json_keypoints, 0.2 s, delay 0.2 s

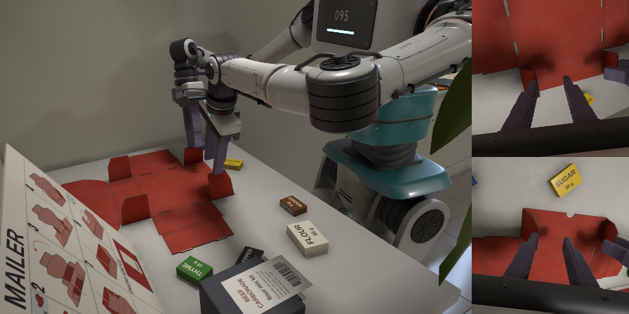R 446 -208 887, 1 31 -95, -16 94 31, 44. L 428 -67 887, 5 -31 -95, 13 -94 32, 45. Base. Camera 604 661 1256, -28 -86 -43, -95 32 -2
{"right": {"points": [444.9, -245.3, 1000.8, 451.5, -237.6, 877.0, 441.2, -177.5, 896.8]}, "left": {"points": [421.7, -29.1, 1000.6, 432.0, -97.1, 897.1, 423.5, -36.4, 876.5]}, "base": [0.0, 0.0, 0.000]}

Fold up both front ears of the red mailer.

{"right": {"points": [443.9, -229.4, 954.9, 448.3, -212.5, 831.7, 437.8, -152.8, 857.1]}, "left": {"points": [424.0, -44.6, 954.5, 435.5, -121.0, 857.0, 426.5, -61.0, 831.2]}, "base": [-0.1, 0.0, 0.000]}
